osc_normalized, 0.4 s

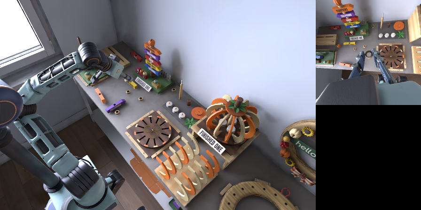R 434 254 354, 53 15 -83, 25 -97 -2, 29. Base. Camera 90 -412 1053, 39 49 -78, 77 -64 -1

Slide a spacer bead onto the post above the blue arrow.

[0.000, 0.000, 0.000, 0.000, 0.000, 0.000, 0.75, 0.000, 0.184, 0.000]
